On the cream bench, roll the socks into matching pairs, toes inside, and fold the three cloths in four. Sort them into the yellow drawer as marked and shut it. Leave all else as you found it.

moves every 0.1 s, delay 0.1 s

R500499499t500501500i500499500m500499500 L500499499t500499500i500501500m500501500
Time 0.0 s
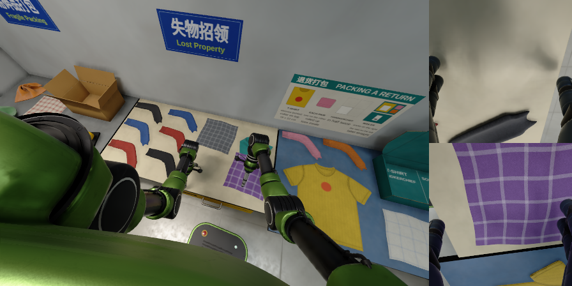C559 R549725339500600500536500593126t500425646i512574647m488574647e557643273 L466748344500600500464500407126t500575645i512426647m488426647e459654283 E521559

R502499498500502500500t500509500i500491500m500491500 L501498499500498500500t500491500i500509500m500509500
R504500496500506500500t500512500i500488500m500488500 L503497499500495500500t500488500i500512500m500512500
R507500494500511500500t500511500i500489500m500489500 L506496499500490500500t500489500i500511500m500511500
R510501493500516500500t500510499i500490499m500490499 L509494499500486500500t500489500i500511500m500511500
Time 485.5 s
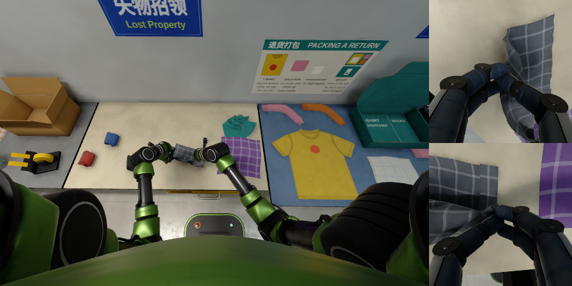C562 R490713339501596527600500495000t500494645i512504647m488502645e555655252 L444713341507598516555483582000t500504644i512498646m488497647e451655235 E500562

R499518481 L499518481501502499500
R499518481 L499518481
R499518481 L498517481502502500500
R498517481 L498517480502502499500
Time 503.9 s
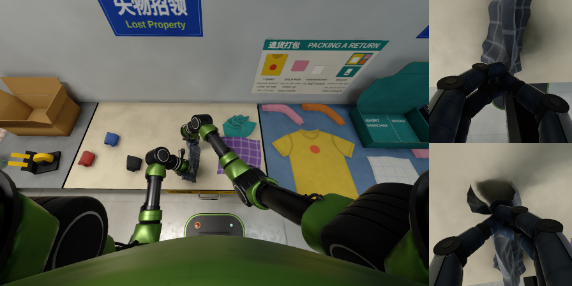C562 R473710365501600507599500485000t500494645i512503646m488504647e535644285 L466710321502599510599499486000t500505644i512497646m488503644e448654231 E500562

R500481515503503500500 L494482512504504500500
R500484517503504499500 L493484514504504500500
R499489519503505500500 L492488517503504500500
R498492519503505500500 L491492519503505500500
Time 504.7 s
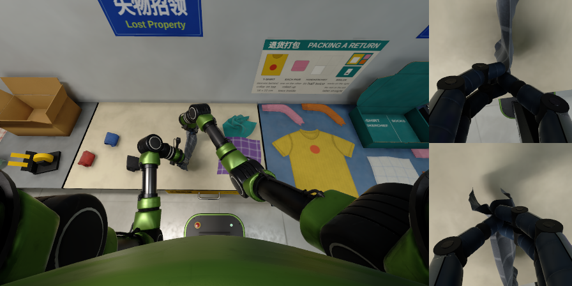C562 R472702377503599513597501475000t500494645i512503646m488504647e532639291 L461702332504598517597500476000t500505644i512497646m488503644e449655241 E500562

R498500519503505500500 L489500521503505500500
R497500520503505500500 L490501521503505501500
R497500519503505500500 L490501521503505501500
R497500519503505500500 L490500521502505501500
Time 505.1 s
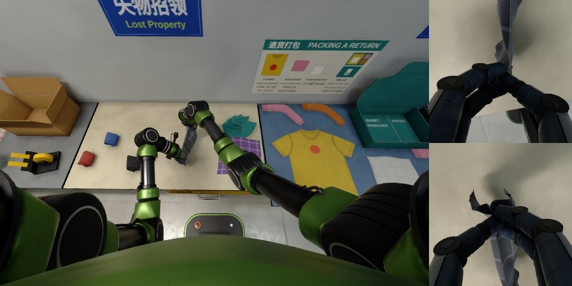C562 R471702384504599515595501469000t500495645i512503646m488504647e529635296 L456702340506598520595501470000t500505644i512497646m488503644e448655249 E500562

R498500519503505501500 L489500520502504500500
R498499520503505501500 L489500521502504500500
R498499520503505500500 L490500521503505500500
R497499519503504500500 L491500520503505500500
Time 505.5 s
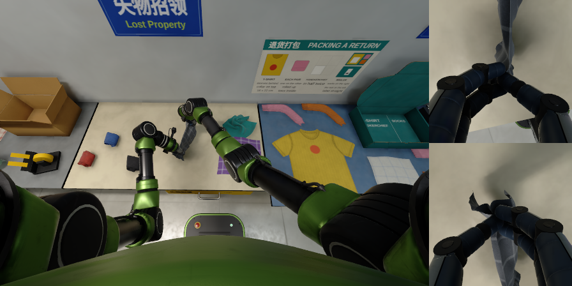C562 R470702392504598518593503464000t500495645i512503646m488504647e526630301 L453703348507597522593502464000t500505644i512497646m488503644e447655257 E500562

R498500516502504500500 L492500517502504500500
R499499512 L493499512501503500500
R500499507501502500500 L496499506
hold
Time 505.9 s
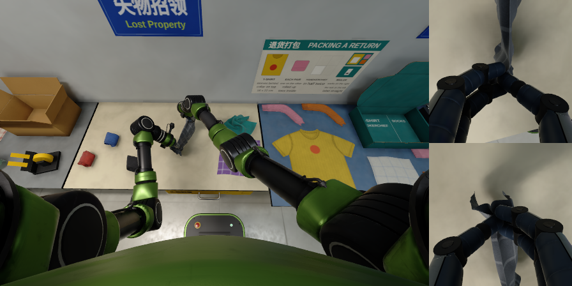C562 R469703398505598520591503459000t500495645i512503646m488504647e523623307 L449703355508597524591502460000t500505644i512497646m488503644e445654263 E500562

hold
hold
hold
hold
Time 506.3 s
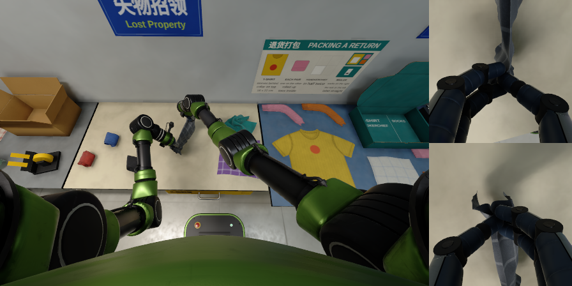C562 R468703399505598520591503459000t500495645i512503646m488504647e523622308 L449703356508597524591502459000t500505644i512497646m488503644e445653265 E500562

hold
hold
hold
hold
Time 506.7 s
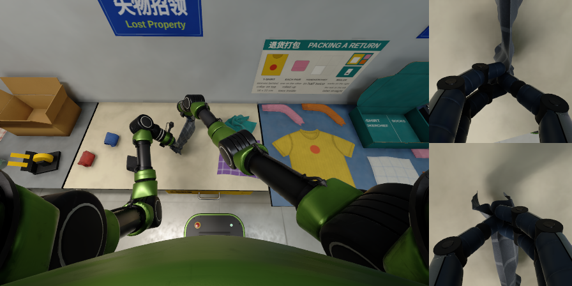C562 R468703399505598520591503459000t500495645i512503646m488504647e523622308 L449703356508597524591502459000t500505644i512497646m488503644e445653265 E500562

hold
hold
hold
hold
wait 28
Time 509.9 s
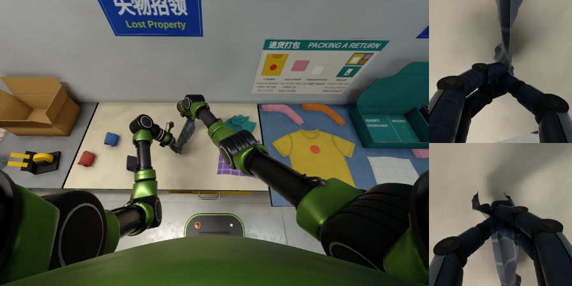C562 R468703399505598520591503459000t500495645i512503646m488504647e523622308 L449703356508597524591502459000t500505644i512497646m488503644e445653265 E500562

hold
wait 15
R504501497 L504502497500500501500
R506504496500500501500 L507505497
R510508494500500503500 L511509495500500502500
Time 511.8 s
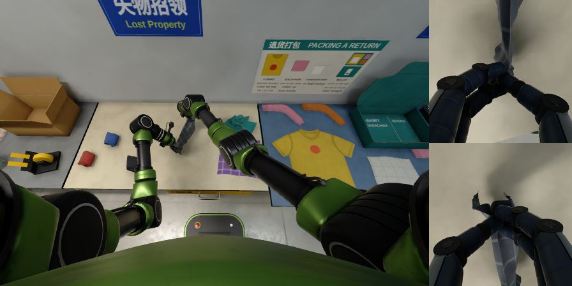C562 R469703399505598520591504459000t500495645i512503646m488504647e523622308 L449703356508597524591503459000t500505644i512497646m488503644e445654265 E500562

R512511492499500504500 L513512494500500503500
R514514491499500504500 L515514494501500504500
R514513491500500504500 L516514494501500504500
R515514491501500504500 L515514493501500504500
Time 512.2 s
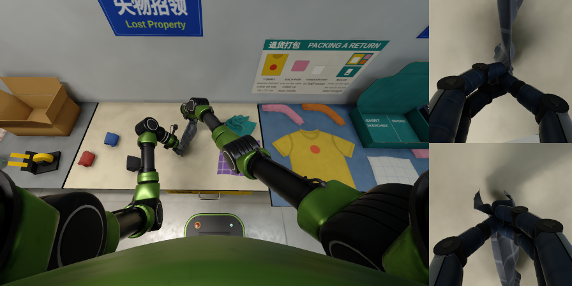C562 R472707397502598519591507459000t500495645i512503646m488504647e526626306 L453707355505597524591505459000t500505644i512497646m488503644e446654263 E500562

R515514491501500505500 L515513493501500505500
R515513492501500505500 L515513493501500505500
R515513493501500505500 L515513493501500505500
R515514492501500505500 L515514492501500505500
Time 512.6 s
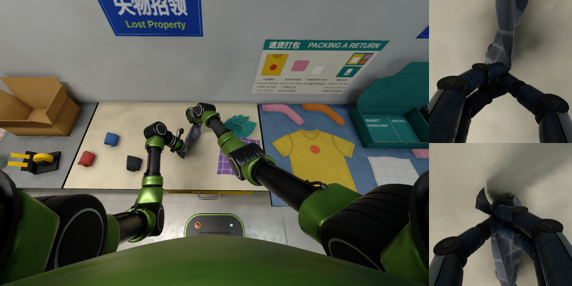C562 R477712394496598520590512459000t500495645i512503646m488504646e531632302 L458712353499597525591511459000t500505644i512497646m488503644e447654260 E500562

R515514493502500505500 L515514492501499505500t500474483
R515514492502500505500 L515513493501499505500
R515513492502500505500 L515513493501500505500
R515513492502500505500 L515513493501500505500
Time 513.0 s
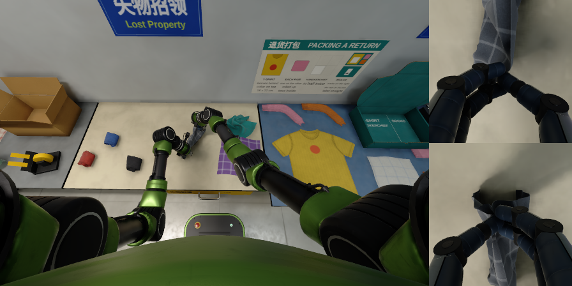C562 R481717392491597522590518459000t500495645i512503646m488504646e535636298 L462717351493596526590517460000t500505644i512497646m488503644e448655257 E500562

R515513493501500505500 L515513492501500505500
R515513493501500505500 L515513492501500505500
R515514493501500505500 L515514492501500505500
R515514492502500505500 L515513493501500505500
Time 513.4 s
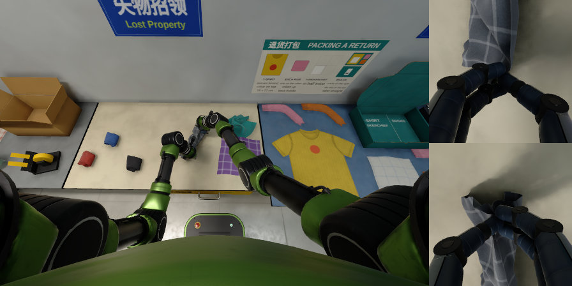C562 R486722390485596523588524460000t500495645i512503646m488504646e539639295 L467722348487596527589523460000t500505644i512497646m488503644e449655255 E500562

R515513492502499505500 L515513493501500505500
R516513492502500505500 L515513493501500505500
R516511492502500505500 L516512492501500505500
R516511492501500504500 L516511492501500505500
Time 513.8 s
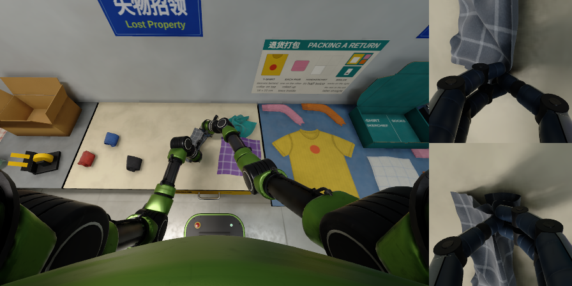C562 R491727388479594525587530461000t500495645i512503646m488504646e543642292 L472727346481594528587529460000t500505644i512497646m488503644e450655254 E500562

R517510492501499504500 L517510492501500504500
R517509492501499504500 L517509492501499503500
R517508491500500504500 L517508492501499503500
R515507492500500503500 L515506492
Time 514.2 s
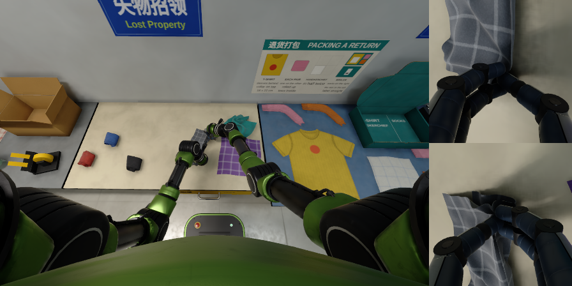C562 R497731385474593526585535462000t500495645i512503646m488504646e546643290 L478731344476593528585534461000t500505644i512497646m488503644e450655254 E500562

R512504494 L512504494500500502500
L507502496
hold
hold
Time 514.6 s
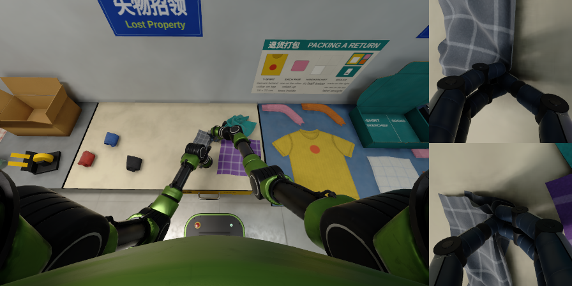C562 R501733383471592526584537462000t500495645i512503646m488504646e548645288 L482733342473592529585537462000t500505644i512497646m488503644e451655255 E500562

hold
hold
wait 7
L500500499501500500500
hold
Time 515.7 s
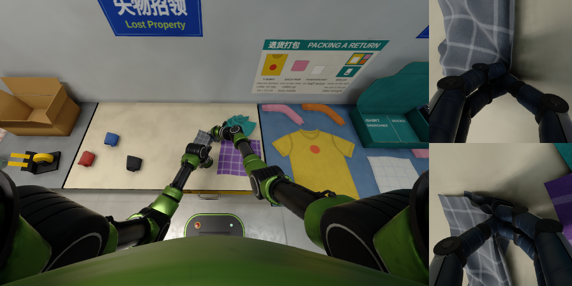C562 R501733383471592526584537462000t500495645i512503646m488504646e549645288 L482733342473592529585537462000t500505644i512497646m488503644e451655255 E500562

hold
L500499499
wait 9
R502499498 L502499498
R504499497 L504499497
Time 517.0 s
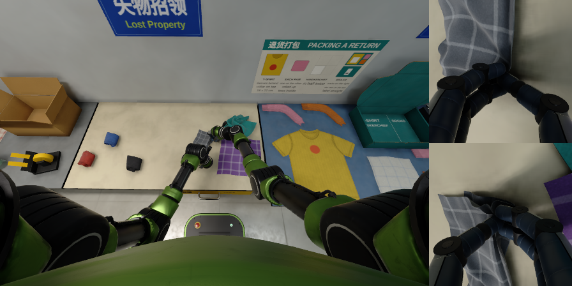C562 R501733383471592526584537462000t500495645i512503646m488504646e549645288 L482733342473592529585537462000t500505644i512497646m488503644e451655254 E500562

R507499496500500501500 L507500496
R509499495 L509500495
R510499495 L510500495
R510499494 L510499495
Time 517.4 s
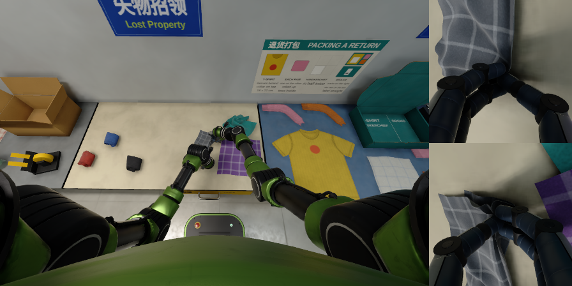C562 R504733382471592526584538462000t500495645i512503646m488504646e550646287 L485733341473592529585537462000t500505644i512497646m488503644e451655254 E500562

R511499495501500500500 L510499495500500501500
R511500494 L511499494
R510499495501500501500 L511499494
R510500494 L510499495
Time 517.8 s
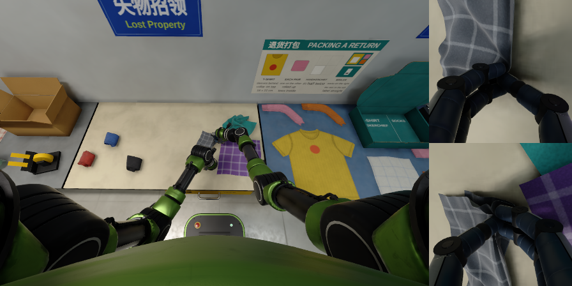C562 R507733380470592527584538462000t500495645i512503646m488504646e551647284 L488733339472591529584538462000t500505644i512497646m488503644e452655254 E500562

R509500495 L508499496
R507499496 L506500496501500500500
L504500497
hold
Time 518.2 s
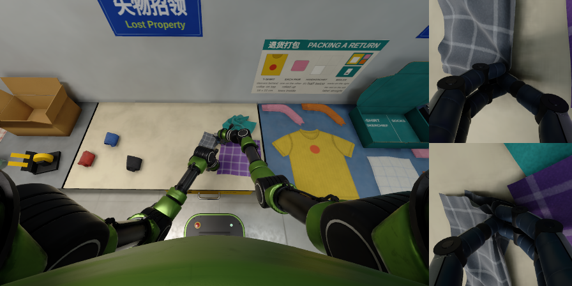C562 R510733379470591527584539462000t500495645i512503646m488504646e553648282 L491733338472591530584538462000t500505644i512497646m488503644e452655254 E500562

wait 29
R499499500 L499499500
R498498500t500523485i500482490m500482489 L498498500t500480487i500518490m500511493
R497497501t500506495i500499497m500498496 L497497501t500496496i500502497m500495499
R496496501t500488500i500514500m500513500 L496497500t500513501i500486500m500480502
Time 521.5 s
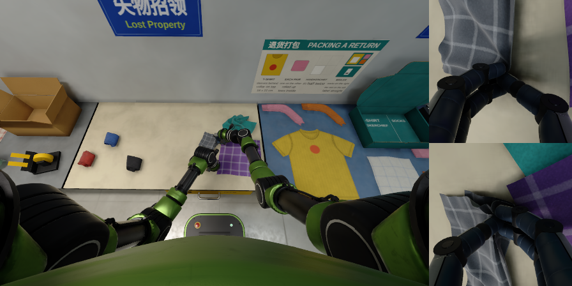C562 R510733379470591527584539462000t500495645i512503646m488504646e553648282 L491733338472591530584538462000t500505643i512497646m488503644e452655254 E500562

R496496501t500483501i500518500m500517500 L496497500t500518503i500482501m500478503
R496496500t500480502i500519501m500518501 L496496500t500520503i500481501m500481503
R497496500t500489501i500510501m500510501 L497496501t500510502i500490501
R497495500t500497501i500503501m500503501 L497496501t500503500i500497500
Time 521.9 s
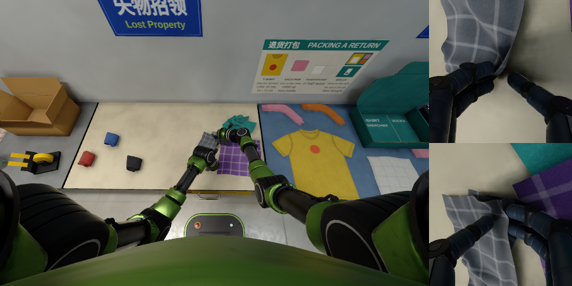C562 R509732380470591527584539462020t500481645i512518646m488518646e552648282 L490732338472591530584538462020t500520645i512482646m488483646e451655254 E500562

R497495501t500501500 L497495501t500499500
R497495501i500499500m500499500 L496495501
R497494500 L497495500
R498494500 L497494500
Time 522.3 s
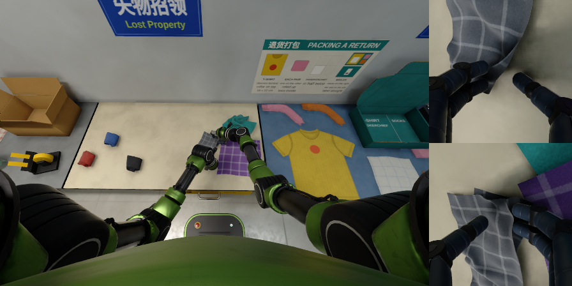C562 R508731380470591527584539462027t500477645i512522647m488521647e552648282 L489730339472591530584538462026t500523646i512478646m488479646e451655253 E500562

R499491499499499499500 L499491500498498498500
R500487499498498497500 L499487500497496495500
R501480499497498494500 L499480501495493491500
R503476499496497492500 L498476501494490488500
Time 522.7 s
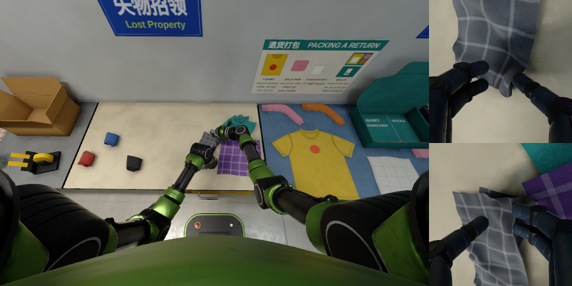C562 R507728380471592526585538462026t500478645i512521647m488521647e552648281 L488728339474592528586536463026t500522646i512479646m488479646e451655253 E500562

R506476499495497492500 L498476504493488487500
R510479499495496492500 L498480506493486487500
R513484499496496493500 L498485508495483490500
R516488498497495494500 L498490508497481493500
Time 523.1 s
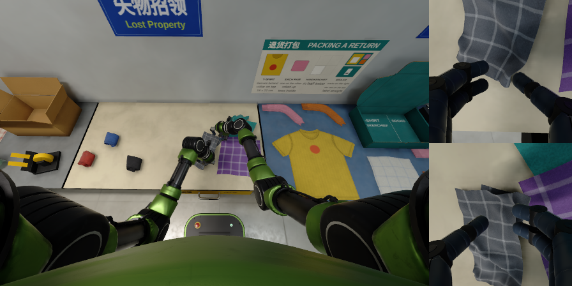C562 R509720380479596520589528464026t500478645i512521647m488521647e552649281 L488720340485597517594519473026t500522646i512479646m488479646e451655254 E500562

R518492497497495495500 L499493507498480495500
R520494497498495495500 L499494508498480496500
R521496497498495496500 L499495508498480496500
R521496497498494496500 L498496510498480496500
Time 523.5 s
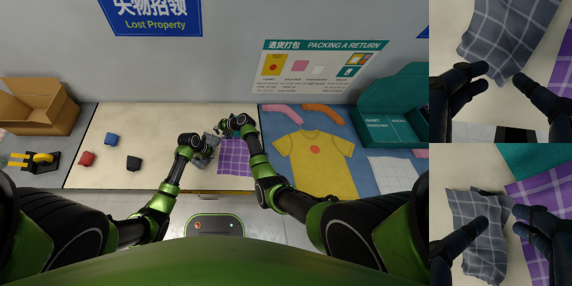C562 R515717379484597516593520468026t500478645i512521647m488521647e553648281 L488717343489599510599511496026t500522646i512479646m488479646e450655255 E500562

R521496498497494495500 L498497510498480496500
R521496498497495495500 L498497510498480496500
R521497498497495495500 L498498510498480496500
R521497498498495496500 L499498510498480496500
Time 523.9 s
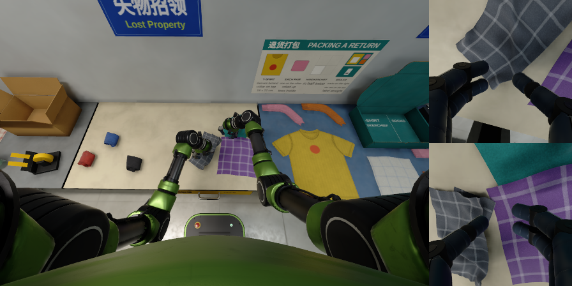C562 R523716379489599512596514474026t500478645i512521647m488521647e555648283 L487716347492600505598507520026t500522646i512479646m488479646e451655257 E500562

R520498497498495496500 L499498511499480496500
R518499497498496496500 L499499511499479497500
R517499498499496496500 L499500511500479498500
R516499498500497497500 L499500511500479499500
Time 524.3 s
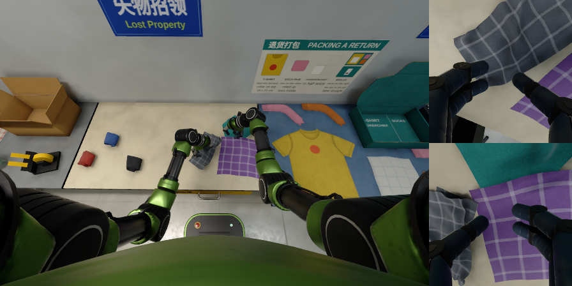C562 R530715378493599509597509480026t500478645i512521647m488521647e556647284 L487716351496600501590503544026t500522646i512479646m488479646e451655259 E500562

R516500498500497497500 L499501511500480499500
R516500498499497497500 L499501511500480498500
R516501498499496497500 L500501511501479498500
R516500499499496497500 L500502512501479499500
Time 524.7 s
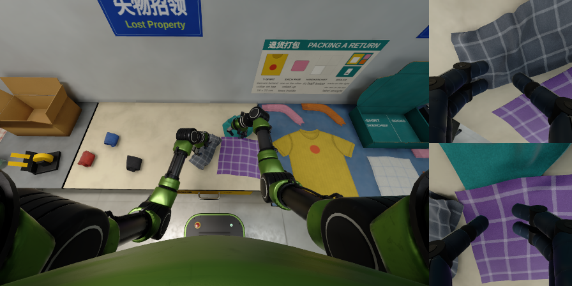C562 R536716378496600508598505484026t500478645i512521647m488521647e557647285 L486716355498600499576502565026t500522646i512479646m488479646e451654260 E500562

R516500499500497497500 L500502512500479499500
R515500499500497497500 L500502511500480499500
R512501498 L500501509500483499500
R509500498500498498500 L500501507501487499500
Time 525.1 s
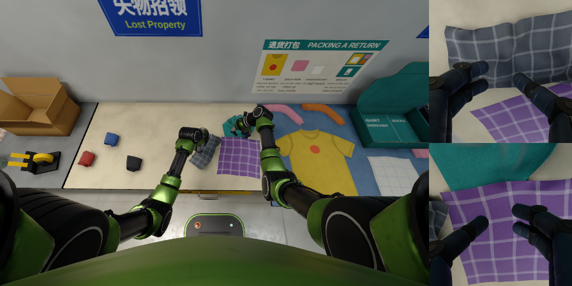C562 R542716377499600507599502488026t500478645i512521647m488521647e559647286 L486717359500600499557501582026t500522646i512479646m488479646e452654262 E500562

R506500498
R503499499
L499499499500499500500
hold
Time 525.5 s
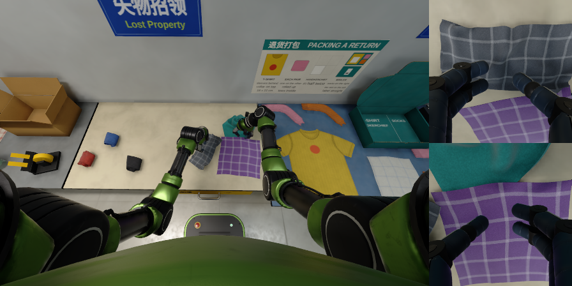C562 R544716377501600507599500489026t500478645i512521647m488521647e559647286 L486718361501600500547500588026t500522646i512479646m488479646e453654263 E500562

hold
R494498501500501500500t500504500i500496500m500496500 Lt500504500i500496500m500496500
R488497504501502500500t500505500i500495500m500495500 L501499500t500509500i500491500m500491500
R479496507503504499500i500495500m500495500 L502498500i500492500
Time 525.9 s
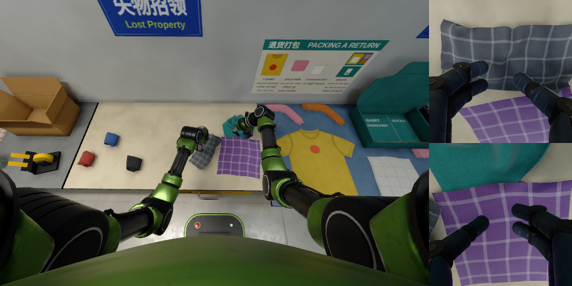C562 R543716378501600507599500489023t500479645i512520647m488519647e559646286 L486718361501600499547500588029t500524646i512477647m488478647e453654263 E500562

R473495509504505499500t500505500i500495500m500495500 L502498500
R468494511504506499500t500505500i500495500m500495500 L502497500
R467493512504506499500t500505500i500495500m500495500 L502497500
R468493512505506499500t500505500i500495500m500495500 L502497500
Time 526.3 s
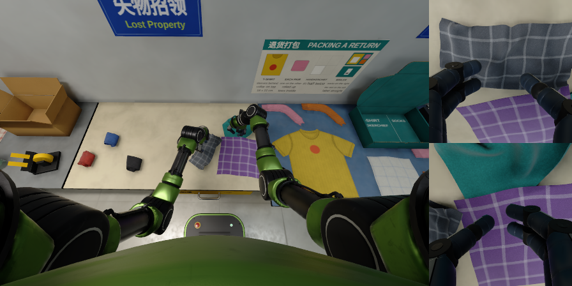C562 R534714382503599511598499483011t500485645i512514647m488514647e556646287 L487717362501600499547500588043t500531646i512470647m488470647e453654264 E500562

R468494512505506499500t500504499i500497499m500497499 L503498500
R468494512505506500500t500512495i500491496m500490496 L503497500
R467494512505506500500t500503499i500497499m500497499 L503497499500501500500
R467494512504506499500t500507497i500494498m500494498 L503497500
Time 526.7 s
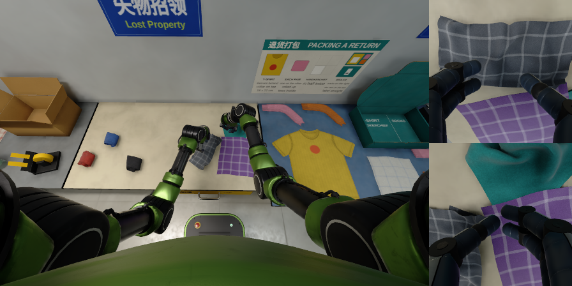C562 R523713386505599516597499475000t500494643i512507645m488507645e552645288 L488716362501600499547500588044t500531646i512470647m488470647e453654264 E500562

R468495511504506499500t500495503i500504502m500504502 L503497500
R468496511504505499500i500503502 L503496500
R467497511504505499500 L504496500
R467498511504505500500 L504496501
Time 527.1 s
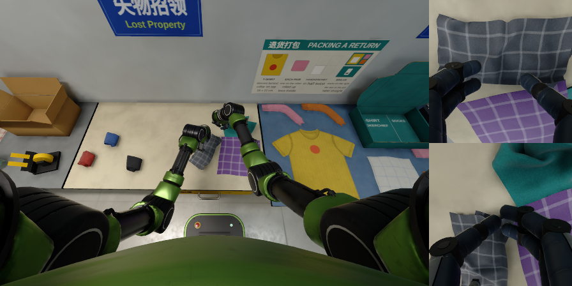C562 R512711391507598520595499469000t500491645i512509646m488508646e547643291 L489715362501600499548500588044t500531646i512470647m488470647e454653265 E500562

R468498511504505500500 L504496501
R473499508 L504496501500501500500
R479498506502502500500
R488499503 L502497500
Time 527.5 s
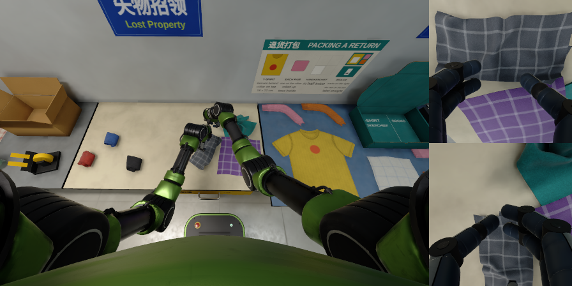C562 R501711395509597523593500464002t500490646i512509647m488509646e541640295 L491714363501600499548500588044t500531646i512470647m488470647e454653266 E500562

R495499501501501500500
L501499499
hold
hold
hold
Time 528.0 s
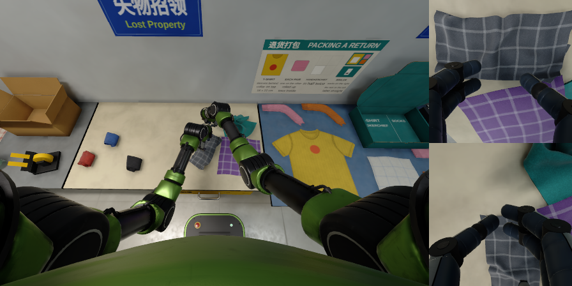C562 R499711396509597524593500463002t500490646i512509647m488509646e539638296 L491714363501600499548500588044t500531646i512470647m488470647e455653266 E500562

R500499499
R500501499 L500501499
R500508499e499508502 L500508499e500509501
R500517499e500517501 L500517499e500518501
R500525499e500524501 L500526499e500525501
R500528499e499525502 L500529499e500526501
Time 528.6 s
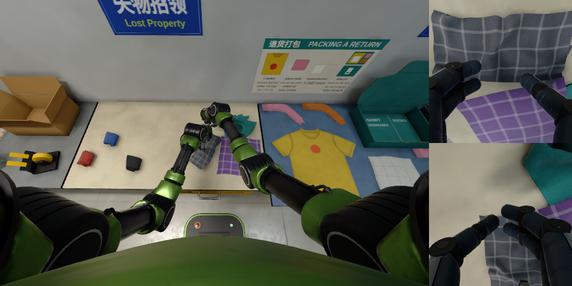C562 R499711396509597524593500463002t500490646i512509647m488509646e539638297 L491714363501600499548500588044t500531646i512470647m488470647e455653266 E500562

R500528499e499524502 L500529499e501526502
R500524499e500525501 L500524499e500525501
R501516499e500521500 L500516499e500521501
R501507499
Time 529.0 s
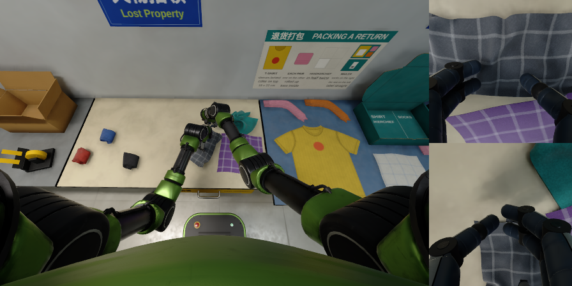C562 R499712396509597524593500463002t500490646i512509647m488509646e539638297 L491715363501600499548500588044t500531646i512470647m488470647e455653266 E500562

hold
hold
hold
hold
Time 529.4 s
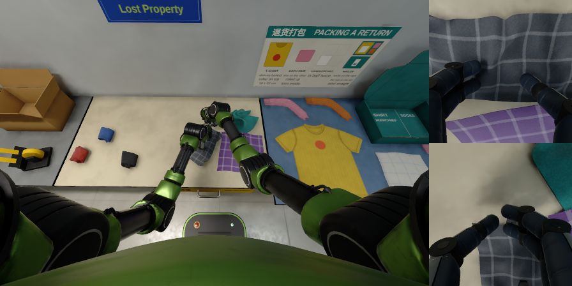C562 R499711396509597524593500463002t500490646i512509647m488509646e540638296 L491714363501600499548500588044t500531646i512470647m488470647e454653266 E500562

R500504499 L501502499
R501509499 L501506499
R501512498 L501508499501500501500
R501513499 L500509499
